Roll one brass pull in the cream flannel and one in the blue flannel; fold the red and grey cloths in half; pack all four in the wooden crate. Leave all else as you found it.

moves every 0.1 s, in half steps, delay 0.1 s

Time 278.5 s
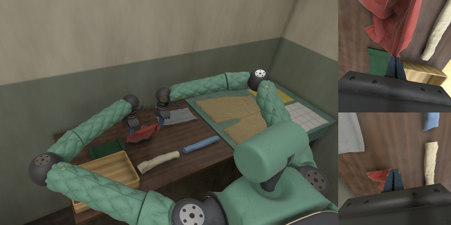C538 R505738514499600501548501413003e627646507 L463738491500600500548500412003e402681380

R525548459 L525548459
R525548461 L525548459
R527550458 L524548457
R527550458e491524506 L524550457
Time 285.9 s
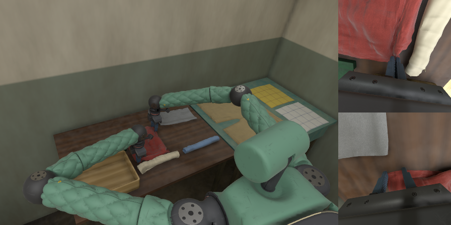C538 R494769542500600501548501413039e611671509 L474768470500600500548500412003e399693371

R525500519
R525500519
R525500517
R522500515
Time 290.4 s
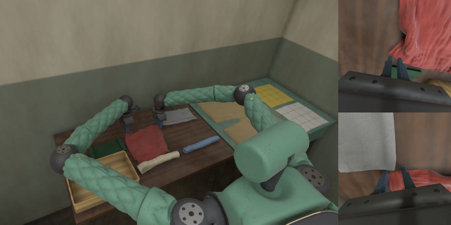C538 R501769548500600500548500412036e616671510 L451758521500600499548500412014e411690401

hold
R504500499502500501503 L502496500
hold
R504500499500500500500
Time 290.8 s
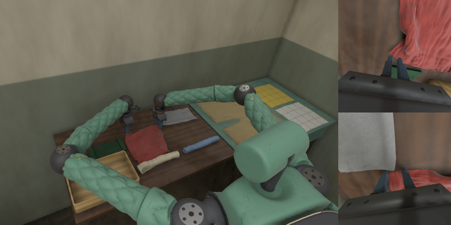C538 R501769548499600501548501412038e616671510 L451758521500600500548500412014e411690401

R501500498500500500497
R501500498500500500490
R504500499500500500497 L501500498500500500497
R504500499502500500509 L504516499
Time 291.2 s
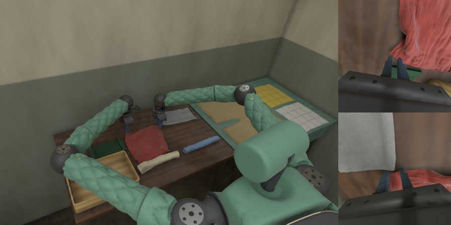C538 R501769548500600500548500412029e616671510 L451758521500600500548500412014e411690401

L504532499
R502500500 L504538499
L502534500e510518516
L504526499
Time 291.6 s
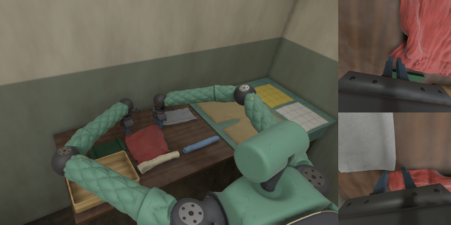C538 R501769548500600501548501412038e616671510 L451765521500600500548500412011e411693401

L504518499
L501512498500500500503
L501508498
L502502500500500500497
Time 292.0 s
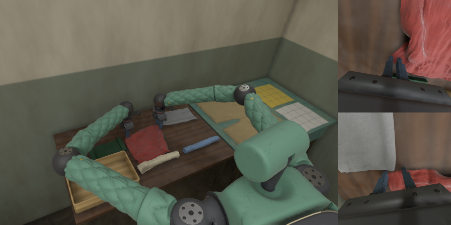C538 R501769548500600501548500412038e616671510 L451769521500600500548500412014e411694402

hold
hold
hold
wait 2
R499500504 L490500502500492500500
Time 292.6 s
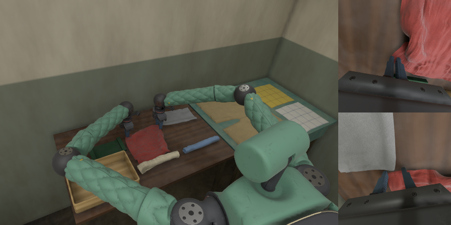C538 R501769548500600501548501412038e616671510 L452769521500600500548500412007e411694402

R497500511 L482500509500484500505
R493500514 L474500513500478502503
R493500514 L476500512500478502500
R493500514 L476500512500478500497
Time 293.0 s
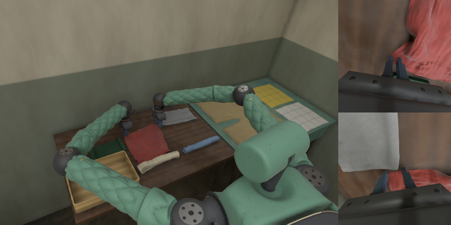C538 R500769550500600501548500412038e614672510 L448769523499600500557500418010e412695402

R496500516 L478500512500480500500
R494500516 L481500513500482500500
R494500516 L482500513500484502500
R493500514 L482500513500484502500
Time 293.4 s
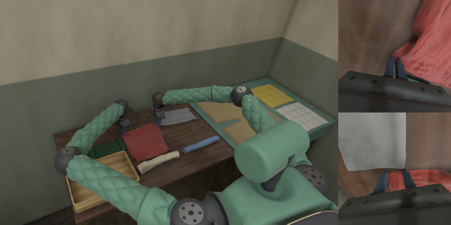C538 R498769553500600500548500412038e612674510 L443769526500600500568500426007e412695403

R494500516 L482500513500486500500e514502523
R494500518 L485500514500486500500e517506527
R492500518 L485500514500486500500e517510527
R492500518 L485500514500484502500
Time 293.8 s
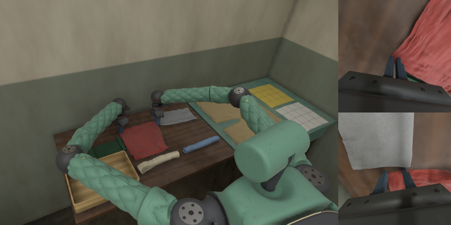C538 R496769556500600500548500412038e609675509 L440769529500600500575500433007e413695405

R493500514 L488500511500486502500
L493500506
R501500504
hold
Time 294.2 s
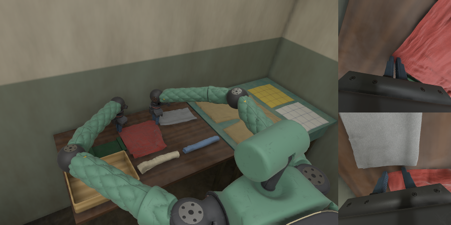C538 R495769559500600500548500412038e606676508 L437769531500600500579500439007e414695407

hold
R504480499 L503480497500502500503
R507460494500500500494 L507460494500504500507
R515444484500500502496 L514446482500510500500
R525446469500500502492 L525448467500514500504
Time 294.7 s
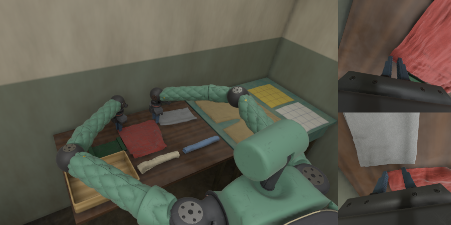C538 R495765558500600500548500412035e607674508 L438765530500600500578500437014e414694406

R537454456 L533454451500516500500e490488484
R542466446500500500493 L541466442500516500504e486490477
R546480443e536482504 L542480436500516500500e485496473
R551494440500500498496 L543494434498516500504e487506474
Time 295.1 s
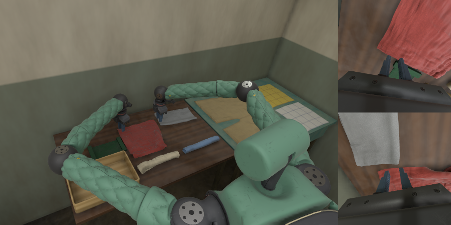C538 R502757549499600501548501413027e617665510 L445757520499600500570501429022e410689400

R554492442e542482504 L543492432498516500500e485504471
R558496434498500500497 L546496427500516500504e487508470
R563502431 L547498425500516500500e486510468
R559490432500500500496 L548492426500516498504e486500466
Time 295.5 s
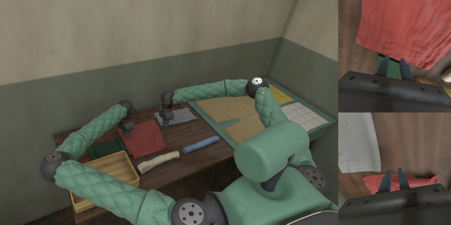C538 R513757536500600501548501412020e629660511 L453757506499600500562501421030e406689390

R557496430 L548496426498516499500
R552498434e535496502 L542498430498516499500
R546500437e530492503 L541498434500514500500
R542508438498500500496e521498503 L539506439500510500504e491512480
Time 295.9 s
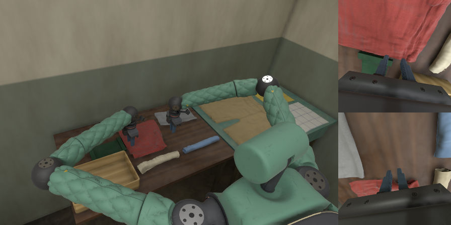C538 R524756523500600501548502413016e641656510 L462756492500600500553500415034e402688382

R542518436 L541516439500506500500
R534516444 L534516446498506500500
R522510464 L522510466
R510502483
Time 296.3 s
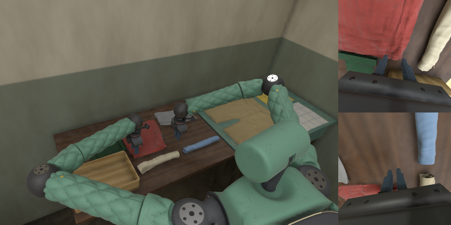C538 R531760511499600501548501413012e647654510 L469760480499600500548500412038e400690376

L504498499500500498500
hold
hold
hold
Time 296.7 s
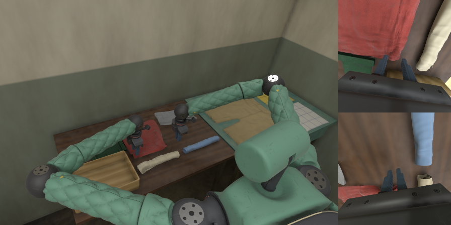C538 R531760510499600501548501413012e648654510 L469760480500600499548500412038e400691375

R485500498500488500503 L500502500
R470506495500476500497 L499508502
R461510493500470500500 L497512505
R461512493500470500493 L499512504
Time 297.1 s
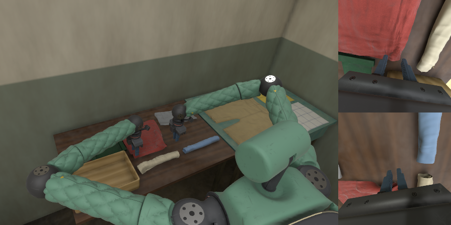C538 R527761510500600500558500418008e645655510 L469761480500600499548500412038e400691375

R463514491502470500500 L500512502
R465516490502470500500 L500512502
R466516488500470500500e453524501 L500510502
R468518487500474500500 L502512501
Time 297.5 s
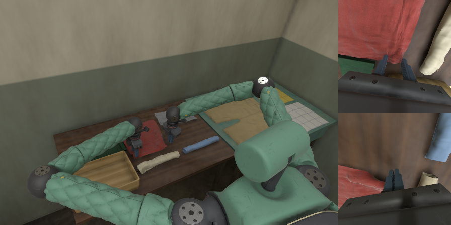C538 R519765508500600501574500432003e637659511 L468765481500600499548499412038e400692376

R476516487500484500500 L502512500
R487514489 L502512500e505506513
R496510493 L502514500e505506513
R501508496 L504514499e505508513
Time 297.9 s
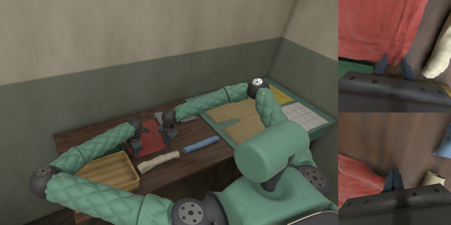C538 R514768506500600500580500440003e631661511 L468768481500600499548500412038e400694376

hold
L501500498500500500497
hold
hold
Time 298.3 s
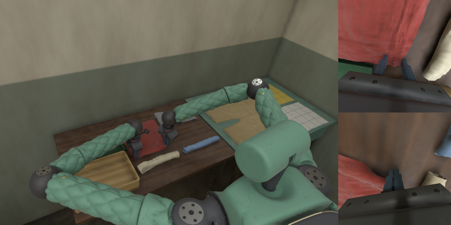C538 R514769506500600501580500440003e630662511 L468769481500600500548500412038e401694377

hold
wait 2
R510502498500508502500
R518502498500516502500
R524502498500520500500
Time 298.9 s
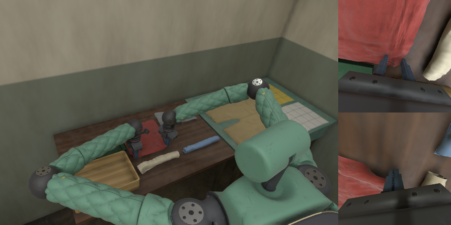C538 R515769506499600501578501437003e631662511 L468769481500600500548500412035e401694377

R525502500500520498500
R525502500500520498500
R525502500500520500500
R524502498500520500500
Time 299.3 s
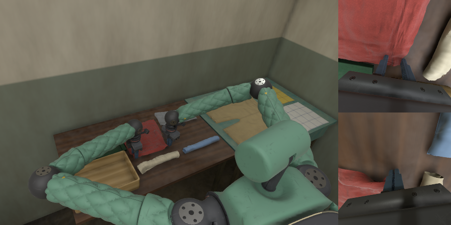C538 R519769506500600500568501427003e634661511 L468769481500600500548500412035e401694377

R524502498500520500500
R524502498500520500500
R525502500500520500500
R525502500500520498500
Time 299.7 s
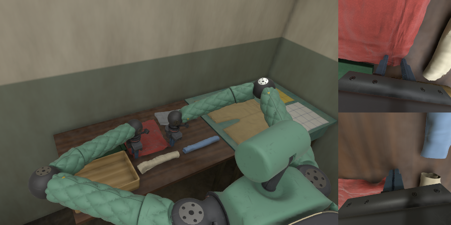C538 R523769506499600501558501418003e638660511 L468769481500600500548500412035e401694377

R522502499500520498500
R516502498
hold
hold
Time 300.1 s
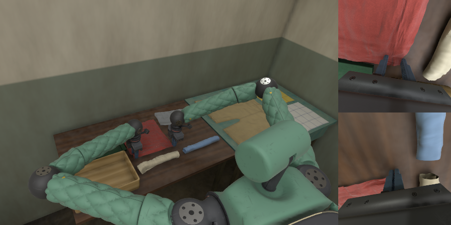C538 R526769506499600500549501413003e641660511 L468769481500600500548500412035e401694377

hold
R502486500500502500511
R496474501500502500523e487492497
R484474504
R474484504502500500531
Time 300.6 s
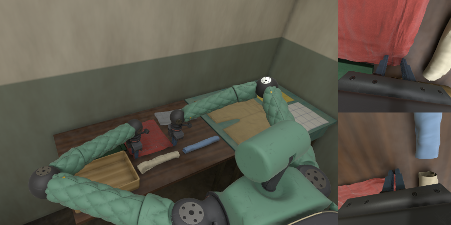C538 R525766506499600500548501412018e641658511 L468769481500600500548500412035e401694376

R472494503
R474498502500500500500
R483502504
R492508502
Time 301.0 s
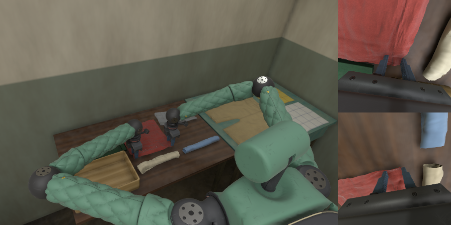C538 R519766507500600501548501412038e635658511 L468769481500600500548500412035e401694377

R498516500
R500520500
R502514500
R501504498500500500493 L503500497500500500494
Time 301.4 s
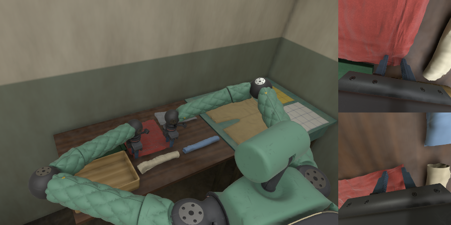C538 R518769507500600501548501412038e634660511 L468769481500600500548500412035e401694376

R503502495
R505502495500500500490 L505500495500500500490
R507502494 L504500493
R507502494500500500492 L506500492500500500494
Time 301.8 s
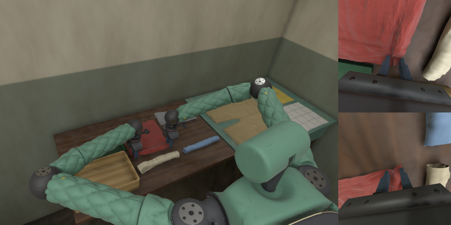C538 R519769507500600501548501412028e634660511 L468769481500600500548500412025e400694376

R506502492 L506500492
R506502492500500500497 L504500493500500500495
R506502492 L504500491
R506502492500500500494 L504500491498500500495
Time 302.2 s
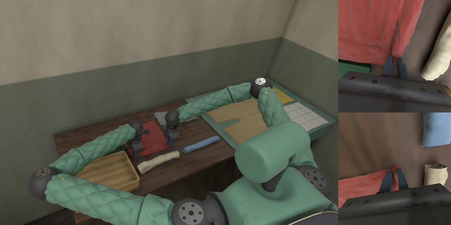C538 R519769506500600501548501412017e634660511 L469769480500600500548500412014e400694376

R506502492 L504500493
R506502492500500500495 L504500493500500500495
R508502490500500500495 L506500490500500500495
R507502488 L506500490
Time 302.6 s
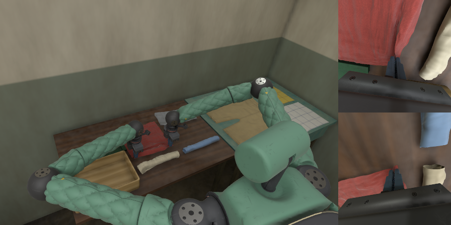C538 R520769505500600501548501412004e635660511 L470769479500600500548500412003e400694375

R506502490
hold
hold
R498490507 L497488505
R492476518 L493476514
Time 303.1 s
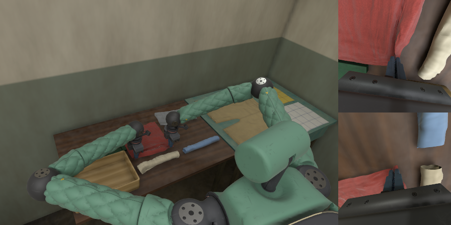C538 R520769504500600501548501412004e635660511 L470769478500600500548500412003e400694375

R485462530 L486462526e505482521
R479450540 L482452537e506482525
R472440552e476490496 L475440549e512480534
R467436560e468492496 L472436554
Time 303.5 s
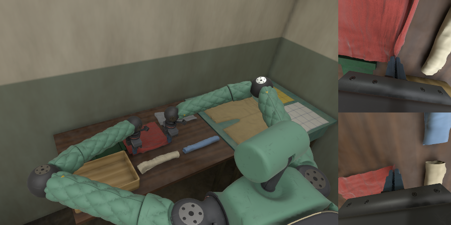C538 R517763510500600501548501412003e634658511 L467763483500600500548500412003e400691377

R463438567e466496496 L468436561
R465448566 L467446560
R466460562 L471462557
R467474560 L472474554
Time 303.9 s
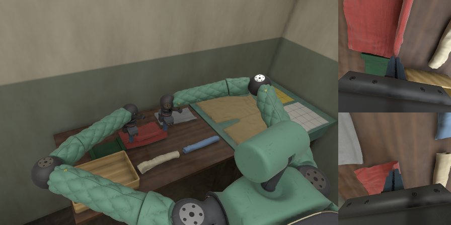C538 R510751523500600500548500412003e629655509 L461752495500600499548499412003e403687383

R473498556 L475498549
R472518554 L475516547
R472536552 L475536547
R473546550 L476546545e522524546
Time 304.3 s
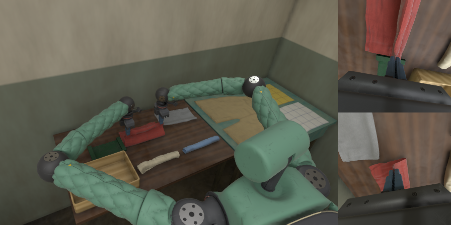C538 R503750535500600500548500412003e623658509 L454750506500600499548499412003e405687390

R478550543 L480550538e521524542
R482546535 L485546530e520526538
R489542523 L489540521e515528529
R494532516 L493532514e515522527
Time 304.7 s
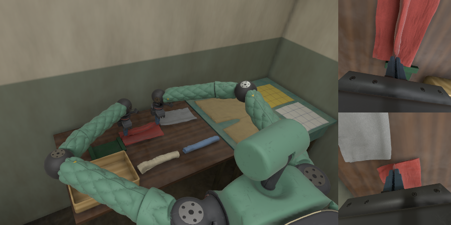C538 R497761544500600500548500412003e615667510 L450761515500600499548499412003e408691396

R498518507 L498518507
R500502502
hold
hold
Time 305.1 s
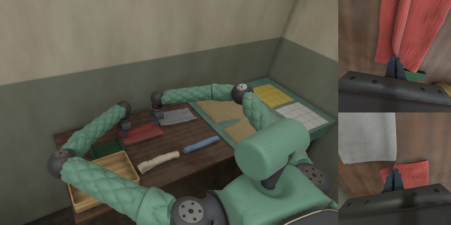C538 R496765547500600500548500412003e612670509 L448766517500600499548500412003e409693397

hold
R500506500 L501506504
R499514502500500500511 L498514507500500500511
R498512507 L496512509
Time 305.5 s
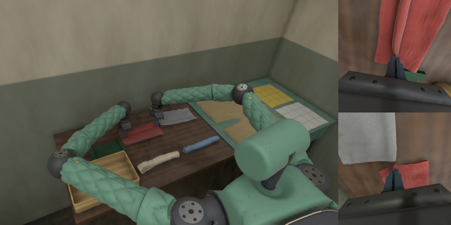C538 R496766547500600501548501412003e612671509 L448767517500600500548500412003e409693398

R498504509500500500521 L496502509500500502521
R498496507 L498496507
R499492506500500502505 L497492505500500500505
R499480506 L497480505
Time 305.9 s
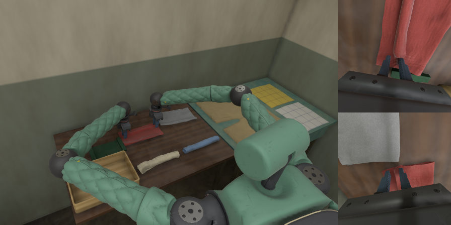C538 R495768549500600500548500412024e610672509 L447768519499600500548500412024e410694399

R501468504 L501468504
R501458498 L504458499
R505456488500500500495 L508456492500500502495
R506462459 L522460480
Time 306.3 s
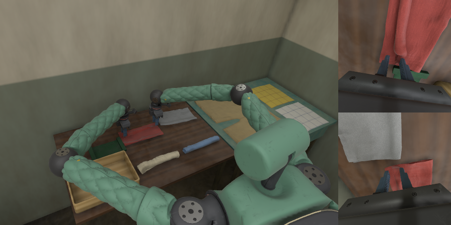C538 R495763550499600501548501412028e611670509 L447764520500600499548500412028e410692399

R506474433500500500491 L538474470500500500495e500494502
R503492421 L546492462e500502500
R500508432 L545506464e500508498
R498510457 L531510476
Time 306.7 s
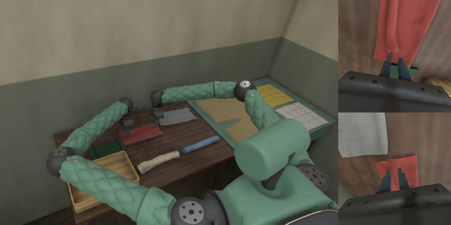C538 R495758539499600501548501412019e614664509 L453758515499600500548500412019e408690396

R500504484
hold
hold
R499502504 L506502490
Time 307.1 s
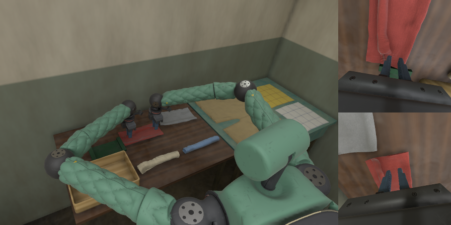C538 R495760533500600501548501412019e614665509 L456760512500600500548500412019e408690396

R495510512 L506510482502500501500
R492514516502500501500 L505514480
R493514514 L504514483502500501497
R496514509 L505512488
